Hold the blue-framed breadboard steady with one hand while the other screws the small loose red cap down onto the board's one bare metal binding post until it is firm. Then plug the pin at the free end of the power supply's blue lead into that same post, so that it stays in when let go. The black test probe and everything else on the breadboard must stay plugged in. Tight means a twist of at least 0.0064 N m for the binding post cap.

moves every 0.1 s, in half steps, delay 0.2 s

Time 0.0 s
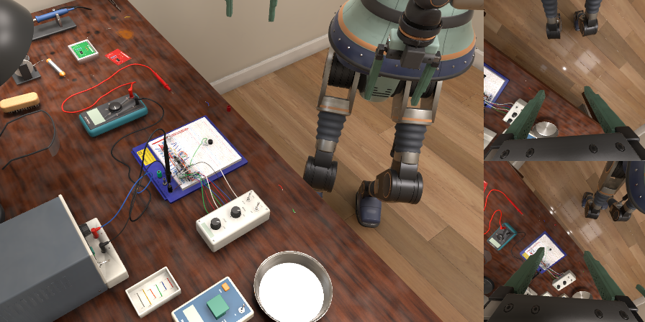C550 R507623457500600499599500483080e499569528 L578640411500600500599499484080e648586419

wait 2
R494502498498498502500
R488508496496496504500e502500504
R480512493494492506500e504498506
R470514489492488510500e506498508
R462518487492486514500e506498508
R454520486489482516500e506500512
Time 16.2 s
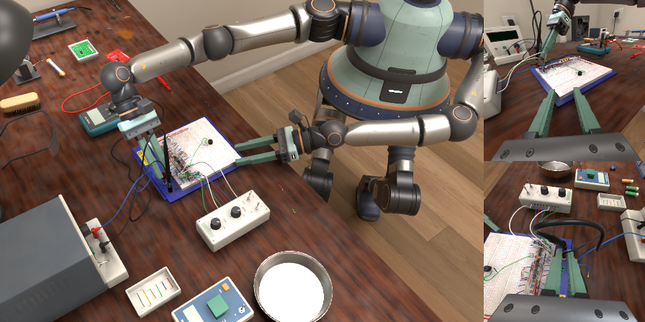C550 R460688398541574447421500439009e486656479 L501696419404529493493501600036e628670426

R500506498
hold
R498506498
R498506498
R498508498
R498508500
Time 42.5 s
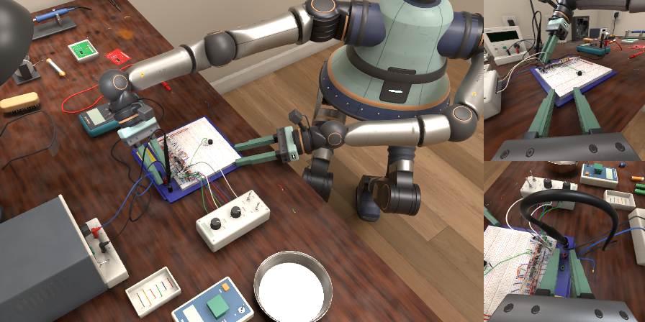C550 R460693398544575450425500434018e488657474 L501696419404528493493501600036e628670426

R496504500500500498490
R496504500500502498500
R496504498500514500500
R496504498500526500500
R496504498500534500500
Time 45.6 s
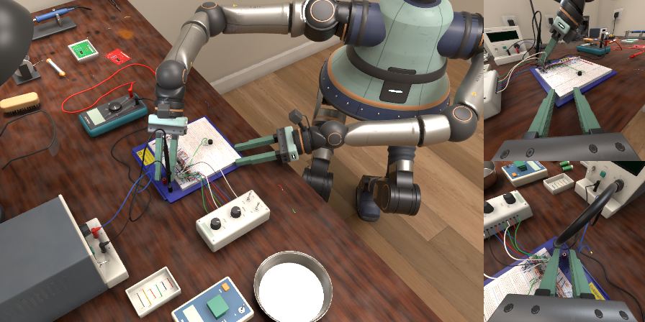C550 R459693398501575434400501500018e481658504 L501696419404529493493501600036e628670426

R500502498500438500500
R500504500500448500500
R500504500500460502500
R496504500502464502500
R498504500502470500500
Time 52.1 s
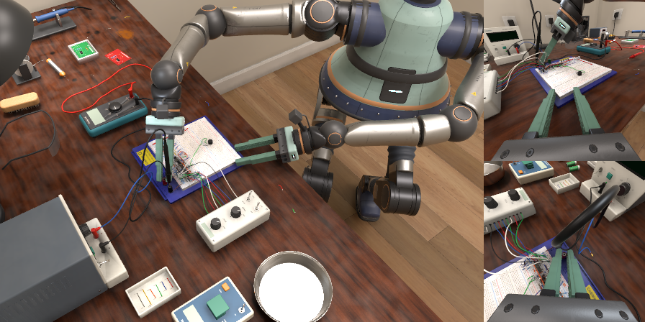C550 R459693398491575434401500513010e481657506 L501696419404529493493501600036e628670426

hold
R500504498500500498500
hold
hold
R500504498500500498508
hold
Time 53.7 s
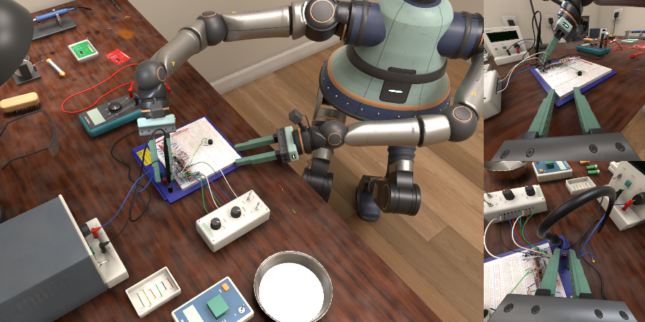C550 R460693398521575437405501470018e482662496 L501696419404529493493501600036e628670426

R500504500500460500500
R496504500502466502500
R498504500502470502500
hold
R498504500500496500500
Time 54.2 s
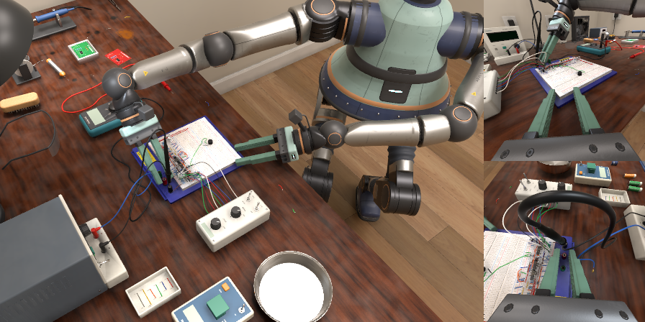C550 R460692398543575449423501436018e488658474 L501696419404528493493501600036e628670426

hold
hold
hold
R496504498500500500491
R494506498500504500500
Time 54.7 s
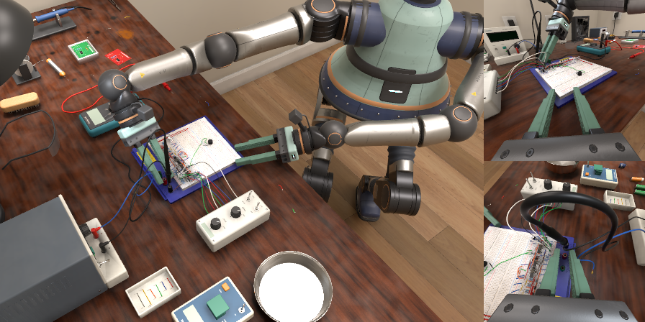C550 R461693398544574450425501434018e488657473 L501696419404528493493501600036e628670426

R494506498500514500500
R496506498500526500500
R496506498500534500500
R496506500500542500497
R496506500500546500500
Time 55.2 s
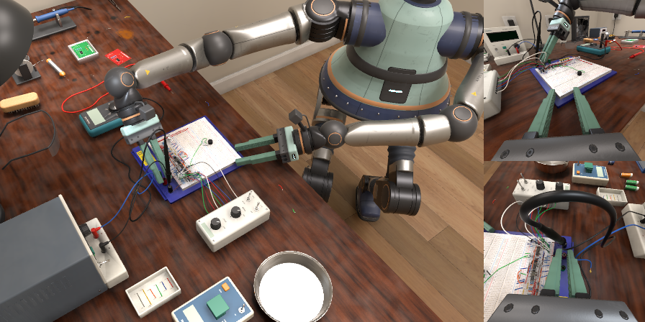C550 R460692398535574443415500448010e484662485 L501696419404529493493501600036e628670426

R496506500502548500500
R496506500502548498500
R498506500500550498500
R498506500500550500500
R498506500502550500500
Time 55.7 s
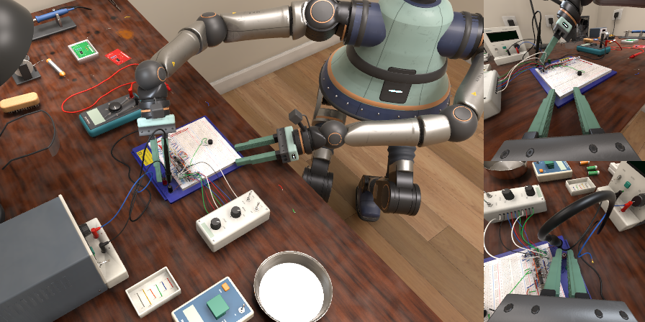C550 R459692397506574433400500491010e481659503 L501696419404528493493501600036e628670426

R498506500502544498500
R500506500500528498500
hold
hold
R500506500
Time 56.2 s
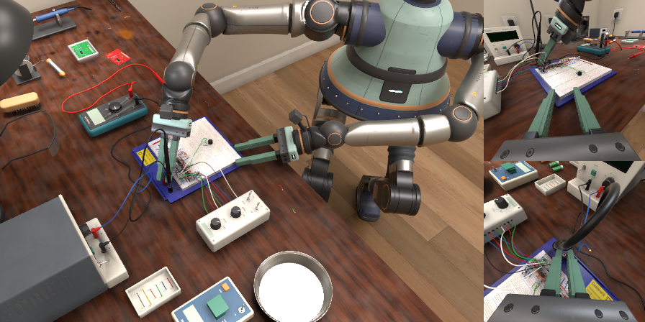C550 R459692397484574434403499522010e481657506 L501696419404529493493501600036e628670426

R498504498500500500500
hold
hold
hold
R498504498500500500509
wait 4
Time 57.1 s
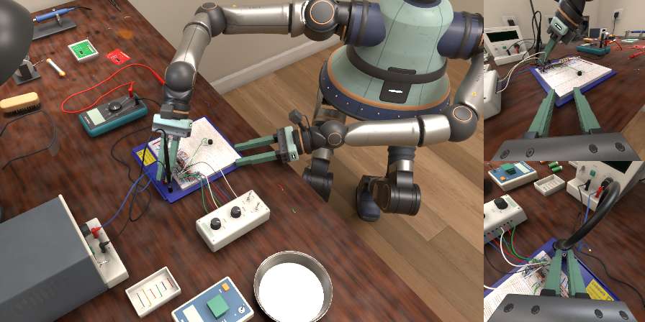C550 R459692397484574434403499523010e481657506 L501696419404529493493501600036e628670426

hold
R498502500502498498500
R500504500504478496500
R504506500504454496500
R502504500502442498500
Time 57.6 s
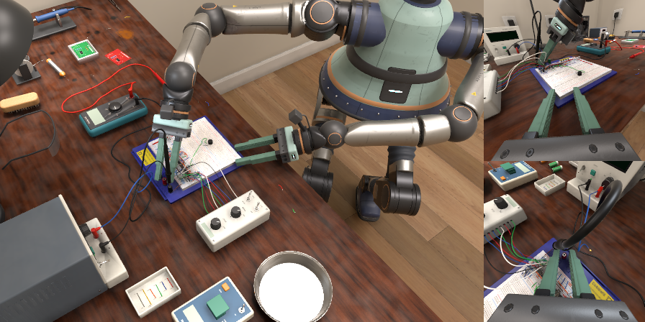C550 R459693397487574435402500520019e481658506 L501696419404529493493501600036e628670426

R502504500502438498500
R500504500500438500500
R500504500500440500500
R500502500500446500500
R500504498500458500500
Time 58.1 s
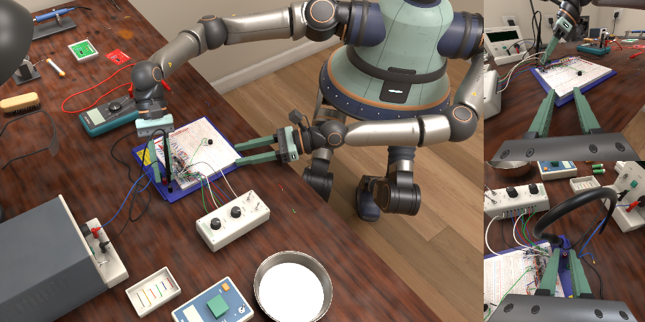C550 R460693398523575438406501466019e483663492 L501696419404529493493501600036e628670426

R496506500502464502500
R498504500502472502500
R500502500502484500500
hold
hold
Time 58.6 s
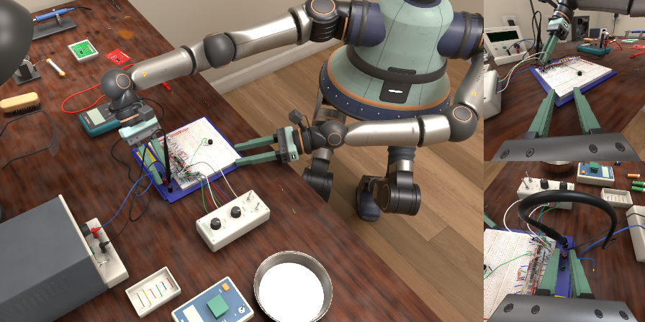C550 R461693398544575450424501435019e488658473 L501696419404528493493501600036e628670426

hold
R496504500500500500500
R496504498500500500490
R496504498498500500500
R494506496498506502500
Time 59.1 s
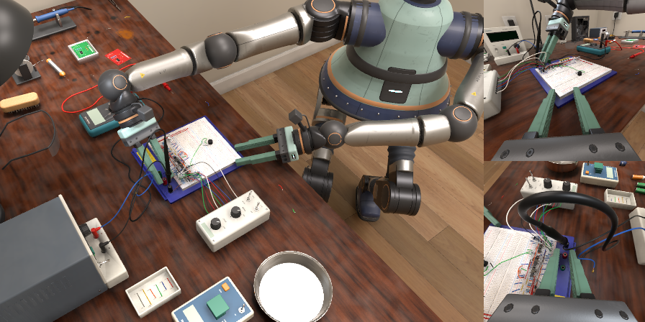C550 R460693398544575451424501435019e489657472 L501696419404528493493501600036e628670426

R494506498498518500500
R496506498500530500500
R496506498500538500500
R496506498500544500500
R496506500500548500500
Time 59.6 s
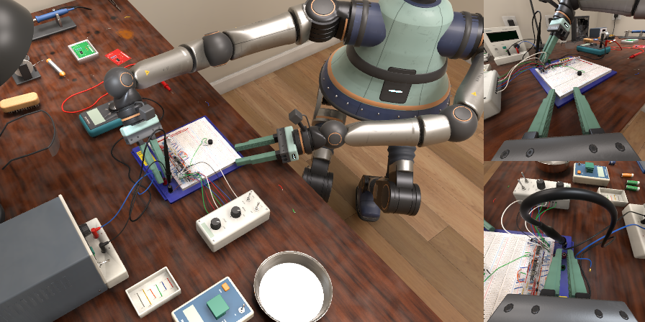C550 R460693398535575444415500447010e484663486 L501696419404529493493501600036e628670426

R496506500500550500500
R496506500500550498500
R496506500500550498500
R498506500502548498500
R498506500502548498500
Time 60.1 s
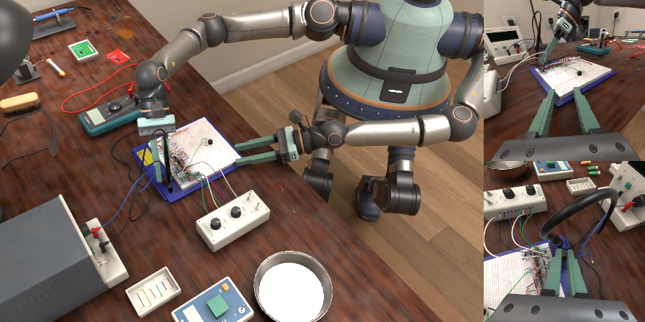C550 R459693398506574433401499490010e481659504 L501696419404528493493501600036e628670426

R498506500500540498500
R498506500500520500500
hold
R500506500502500498500
hold
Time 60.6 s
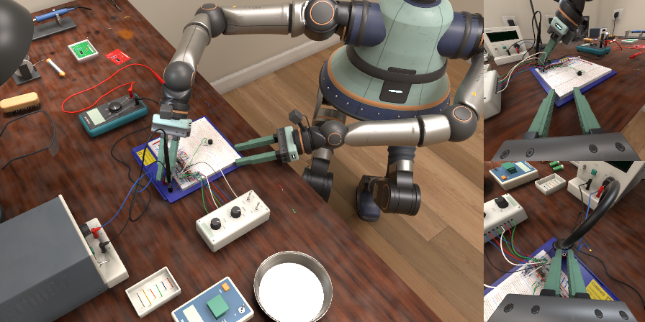C550 R459693398485574435402499522010e481658506 L501696419404529493493501600036e628670426

hold
R498504498500500500500
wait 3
R498504498500500500508
hold
hold
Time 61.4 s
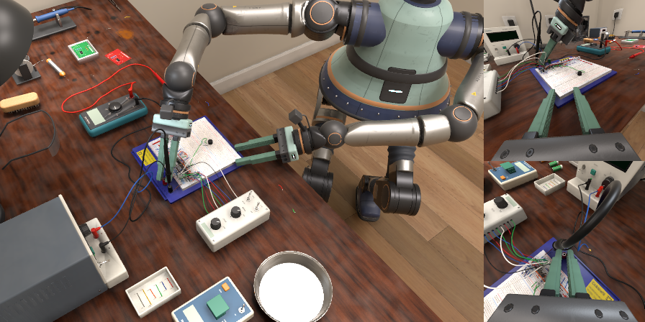C550 R459693398485574435402499522010e481658506 L501696419404529493493501600036e628670426

R498502500
R498502500502492498500
R502504500502468496500
R504504498502448496500
R500504498502440498500
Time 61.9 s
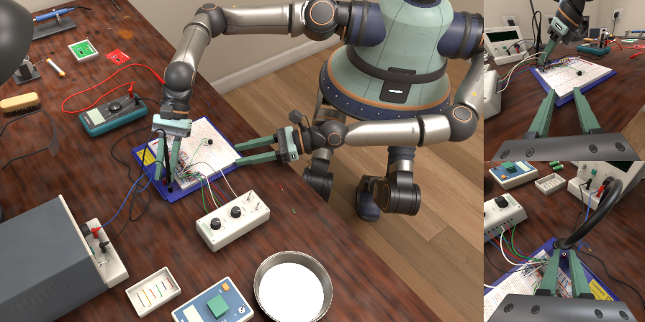C550 R459693398489575435401500517018e481658506 L501696419404529493493501600036e628670426

R500504498500438500500
R502504500500438500500
R502504500500442500500
R500504498500452500500
R498504500502462502500
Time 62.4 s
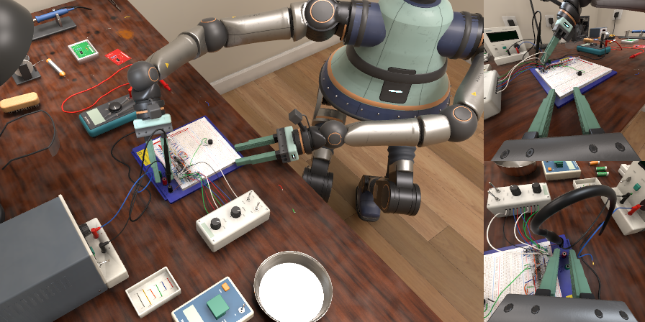C550 R460693398526575439408501461018e483664490 L501696419404529493493501600036e628670426

R496504500502466502500
R498504500502474500500
R500504500
hold
hold
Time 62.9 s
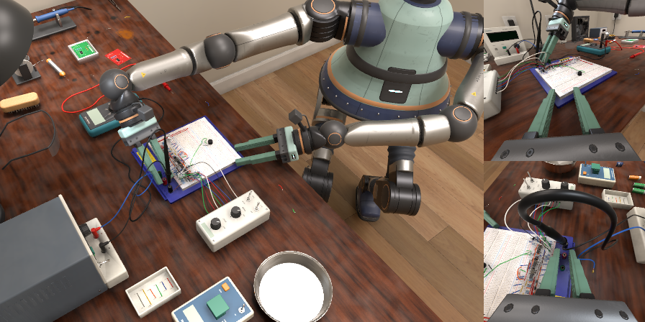C550 R461693398544575450425501434018e489657472 L501696419404528493493501600036e628670426

hold
hold
R496504498498500500491
R494504498498502500500
R494504498498514500500
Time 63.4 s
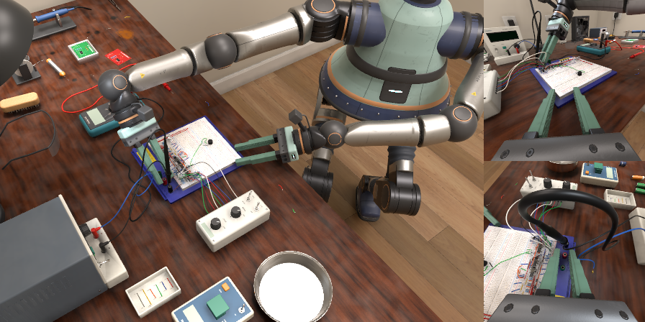C550 R460693398544575450424501435018e488658473 L501696419404528493493501600036e628670426

R496504498500528500500
R496504498500534500500
R496504498500540500497
R496504498500548500500
R496504498500550500500
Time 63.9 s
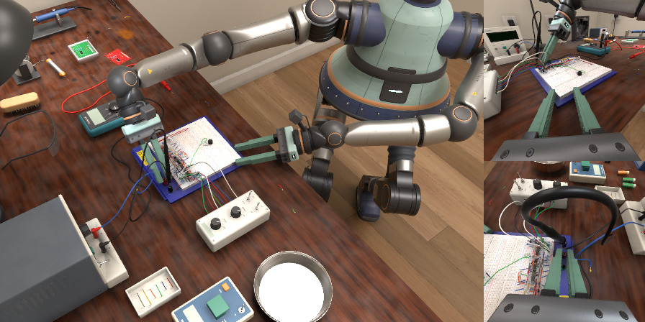C550 R460693398532575442413500451010e483664489 L501696419404528493493501600036e628670426

R496504498500548500500
R498504498500548500500
R498504498500550498500
R498504500500548498500
R498504500500544498500
